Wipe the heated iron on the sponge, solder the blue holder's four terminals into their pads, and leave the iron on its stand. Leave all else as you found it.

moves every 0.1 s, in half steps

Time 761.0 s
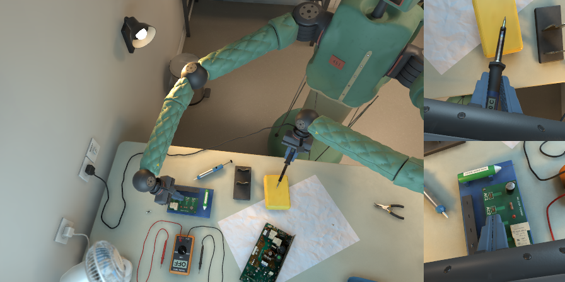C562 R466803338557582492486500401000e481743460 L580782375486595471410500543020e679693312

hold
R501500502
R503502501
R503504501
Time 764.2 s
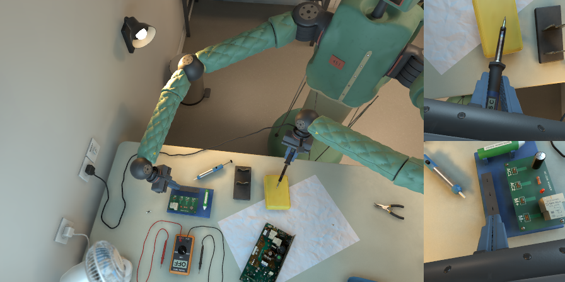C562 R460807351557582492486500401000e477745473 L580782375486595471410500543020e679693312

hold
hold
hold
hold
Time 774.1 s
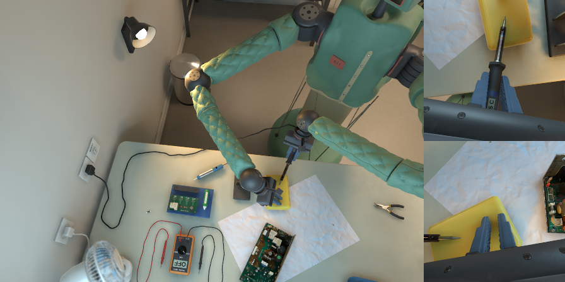C562 R570802334562576482473500404014e484751458 L584790380486594470410500543020e676698312

L514498529
L513494527
L510486522
L498480501
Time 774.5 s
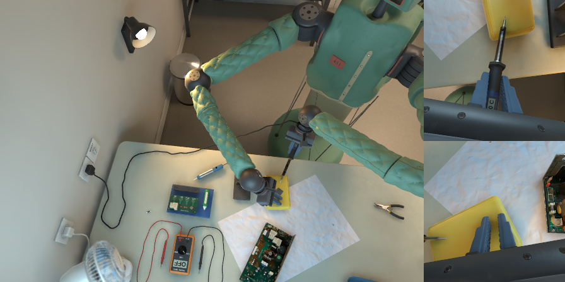C562 R570802334562576482473500404014e484751458 L587789385486595471410500543020e674698312

L484478479
L470486460e510492501
L464496449
L476508466
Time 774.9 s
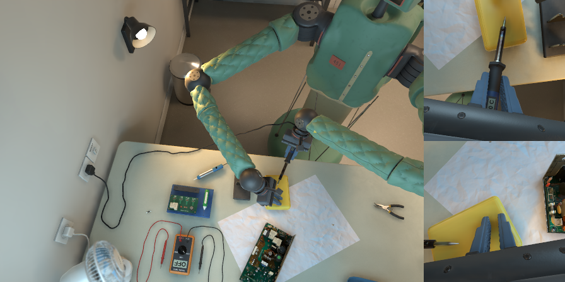C562 R570802334562576482473500404014e484751458 L581786377487595472410500543020e676696312

L489516488
L501512506
L509506520
L513502527
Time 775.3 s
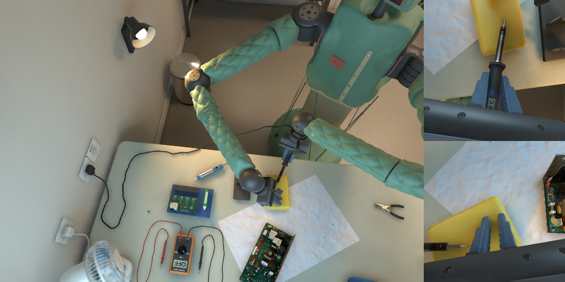C562 R570802334562576482473500404014e484751458 L580789377486595471410500543020e675698312

L514500529
L514498529
L515498530
L515498530
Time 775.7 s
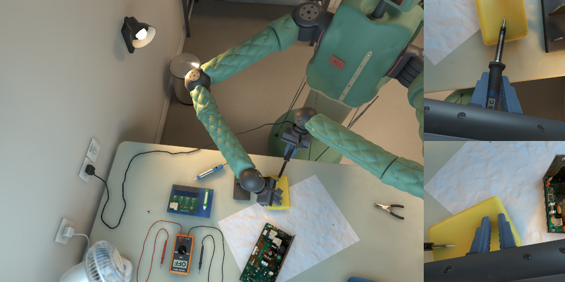C562 R570802334562576482473500404014e484751458 L582789383486595471410500543020e672698313

R501498502 L515494526
R499480503 L511482519
R497460502 L507474512
R492438502 L505478509
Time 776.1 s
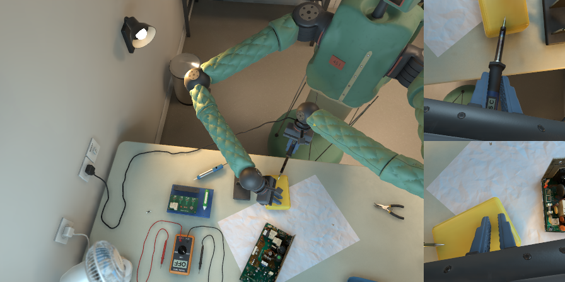C562 R570798334562576483473500404014e483750459 L584787387486595471410500543020e671697313

R487428505500502500500e493466500
R469440506500514500500e487472517
R450462506498526501503e482482536
R441484506497532499500
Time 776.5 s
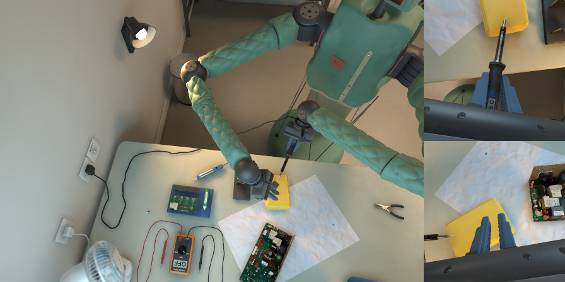C562 R563787335560576476463499407014e480743464 L585786388486595472410500543020e671696314

R438494505497536499504
R437502506499536498500
R439502507499536498500
R439502507497536499500
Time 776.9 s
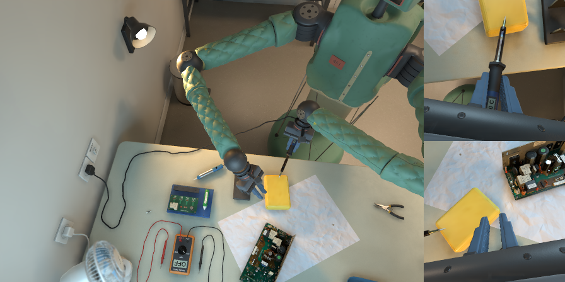C562 R549787336552575460440499420018e475741477 L585786388486595471410500543020e671696313

R438500505497534499504
R437502506497536499500
R437502506497536499500e490490536
R438502508497536499500
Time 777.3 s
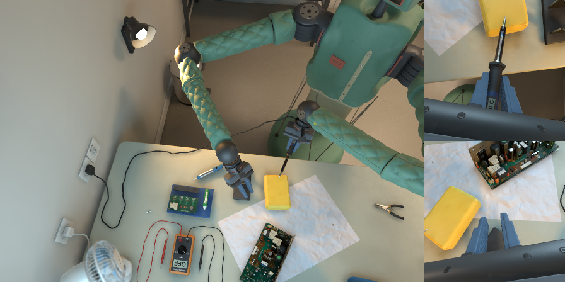C562 R535788338540574446421498439022e472739487 L585786388486595471410500543020e671696313

R437500506499536498504
R438500508499536498500
R436500509498536501500
R438502508498536501500
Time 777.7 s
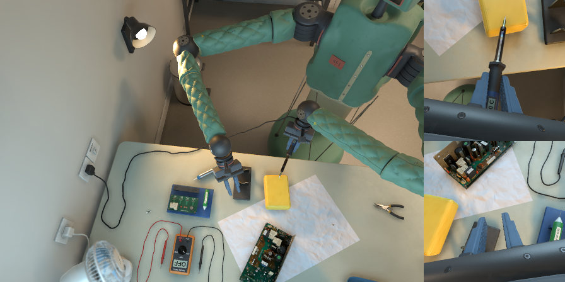C562 R520788339525573436407499463026e471737495 L585786388486595471410500543020e671696313

R436502509497536499504
R436500509497536499500
R437500511497536499500e499504514
R437502511499536498500
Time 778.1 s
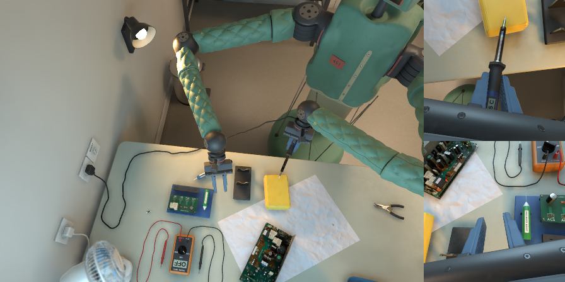C562 R505789341507571430401499490030e470738502 L585786388486595471410500543020e671696313

R439504510499534498500
R445518504498530501500
R456530500498524501500
R475538496
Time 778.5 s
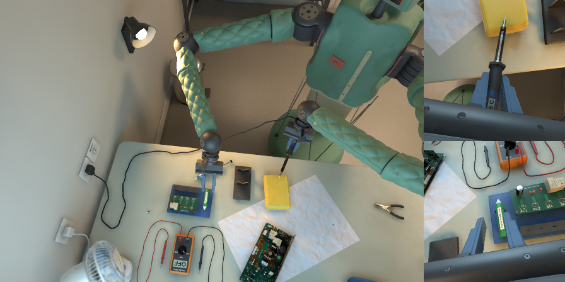C562 R493794342492571430401500512030e470741504 L585786388486595471410500543020e671696313

R492534493
R501520495
R503506498
R503496501 L503496501
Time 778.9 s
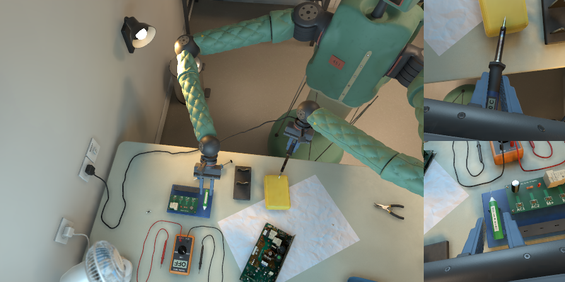C562 R492799341491571430401500513030e471744503 L585786388486595471410500543020e671696313

hold
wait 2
R501508495
R502520487e504508475
R503528485500502500500
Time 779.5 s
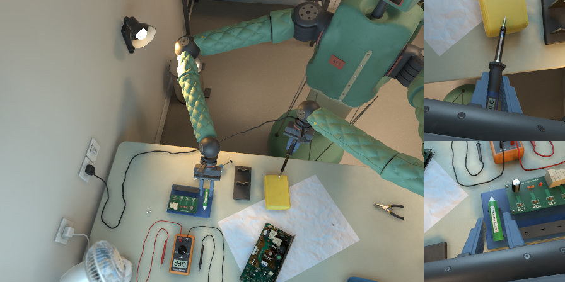C562 R491802340491571430401500513030e471744501 L585786388486595471410500543020e671696313

R500528484
R500524488
R502516492
R502506496
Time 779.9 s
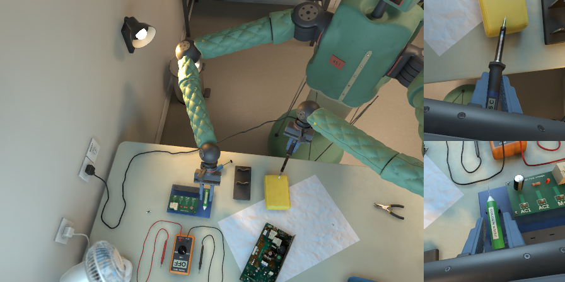C562 R491807337490571430401500514030e472747498 L585786387486595471410500543020e671696313

hold
hold
R503496501500500500470
hold
hold
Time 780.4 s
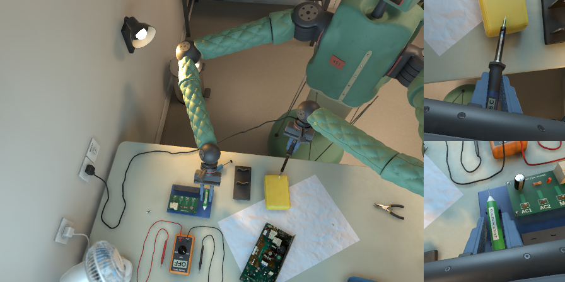C562 R491808337490571430401500514017e472748498 L585786388486595471410500543020e671696313

hold
hold
hold
hold
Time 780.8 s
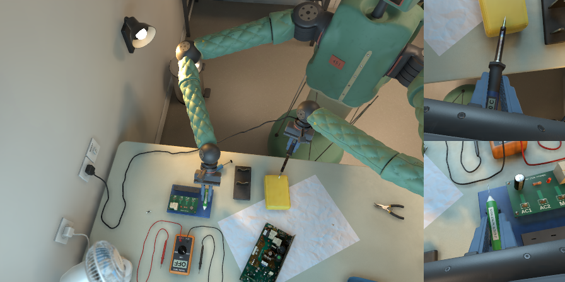C562 R491808337490571430401500514016e472748498 L585786388486595471410500543020e671696313

hold
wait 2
R503476501 L503476501
R499454503 L497458499
R484442509501492502500 L469456495502504499500
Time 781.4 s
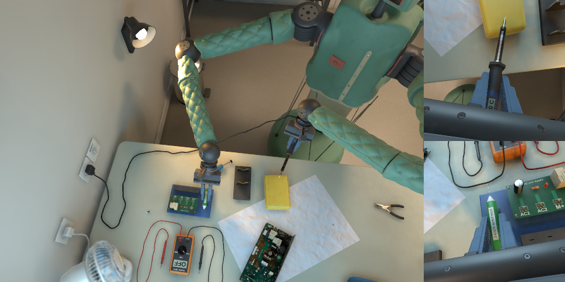C562 R491803337490571430401500514016e472746499 L584782387486595472410500543020e672694314

R468448516501482502500 L439464487502508499500e475484510
R444466523500472500500 L415478480502510499500e460494511
R429488529499466498500 L407492479502512499500e453510511
R426494531499464498500 L404498477502512499500e450516513
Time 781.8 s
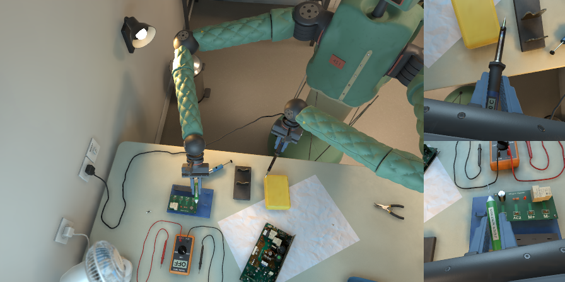C562 R480796342504571430400500495016e470738506 L567777384486596474413501550020e664691316

R427494533500464500500 L406498478502512499500e448516514
R427494533501462502500 L409498478503512501500e449516516
R428494535498462501500 L409496478501512502500
R426496536498462501500 L406498478501512502500
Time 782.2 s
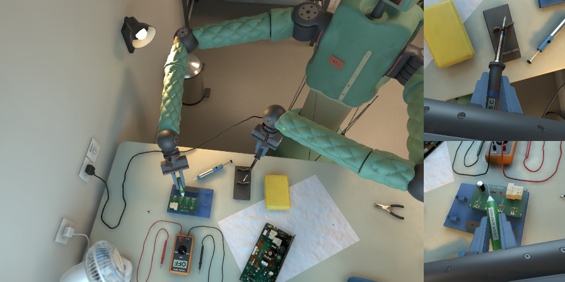C562 R463796349523571433405500468016e470740510 L546778379485596477418501557020e654693320

R424494537500462500500 L404496477502512499500
R428496535501464502500 L404496477502514499500
R428494535501464502500 L404496477503514501500
R444494527500470500500 L406498478503512501500e434528529
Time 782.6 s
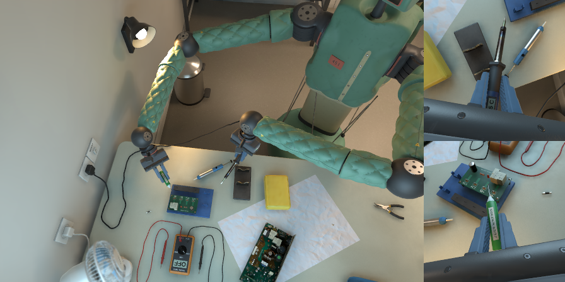C562 R446796357540571442418500443016e471744507 L525778374484597480424501565020e642697324

R463494519500480500500 L405498476500512500500e432522534
R481494511499490503500 L407496479500512500500e431526537
L406496480503512501500e426538540
L406496478503512501500e430534543
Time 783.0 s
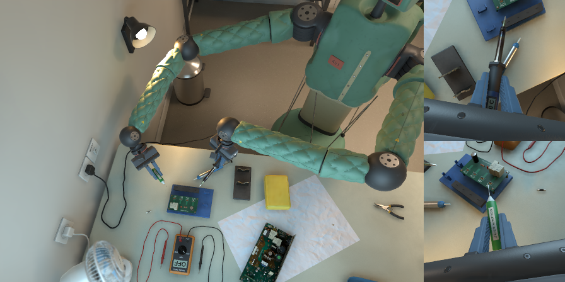C562 R440796360545571446424499435016e471744504 L503778369483597483430501572020e629700332

L408500477503512501500
L424514477500508500500
L440528477500504500500
L462534478
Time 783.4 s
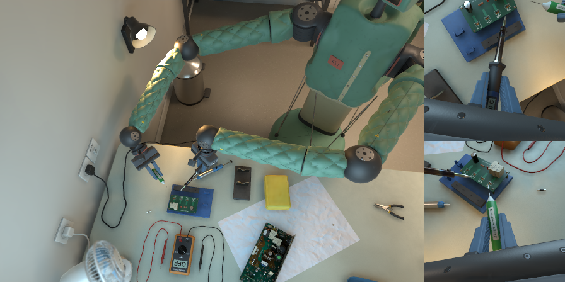C562 R440796359545571446424499435016e471744503 L486782363483598485435500576020e617707340

L480530481499502503500
L492518491
hold
R503496501
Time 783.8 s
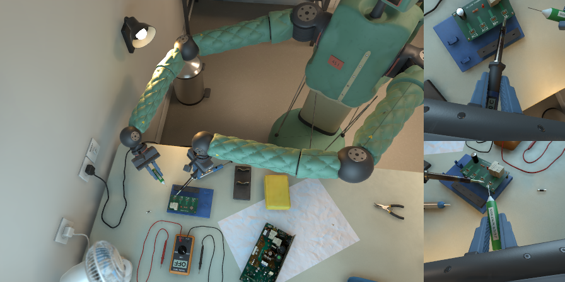C562 R440796359545571446424499435016e471744504 L482786361482597485436500577020e615711341

hold
hold
hold
hold
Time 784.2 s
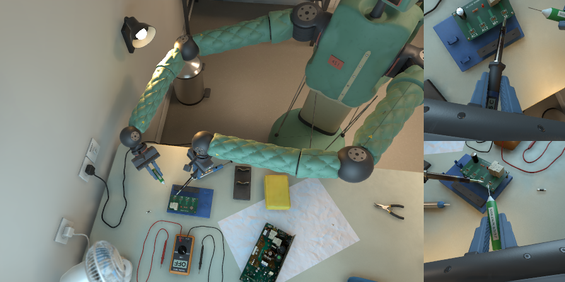C562 R440796359545571446424499436016e471744503 L482786361482597485436500577020e615711341

hold
hold
hold
hold
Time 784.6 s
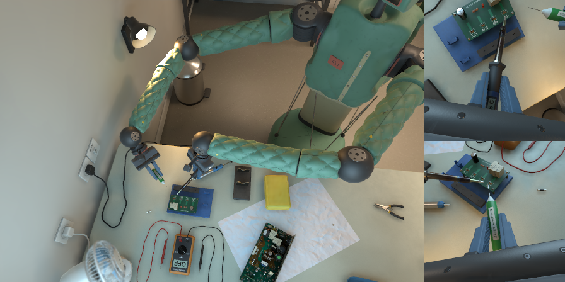C562 R440796359545571446424499436016e471744503 L482786361482597485436500577020e615711341

hold
hold
hold
hold
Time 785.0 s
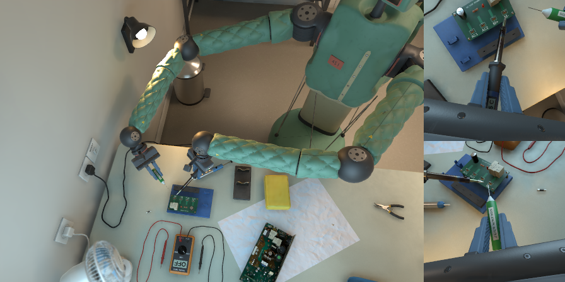C562 R440796359545571446424499436016e471744503 L482786361482597485436500577020e615711341

hold
hold
hold
R503496498505500504500 L498502497500498500500
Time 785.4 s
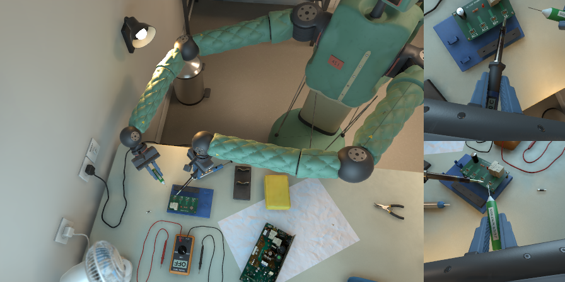C562 R440796359545571446424499436016e471744503 L482786361482597485436500577020e615711341

R505498497511500507500 L495508491
R508500493517500513500 L496506493
R509504492522500518500
R511502491523500519500
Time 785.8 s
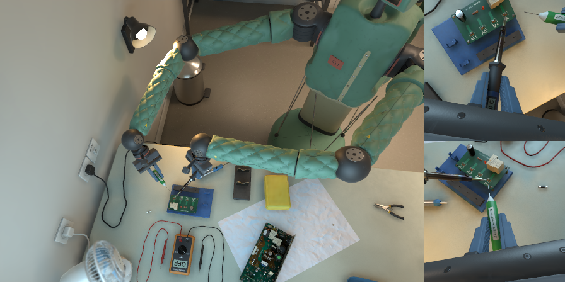C562 R441797358539580455424500435016e471740499 L481788360482597485435500576020e614712342

R511502491523500519500e504476447
R512502489519500517500
R514502488517500513500
R514506488512500509500
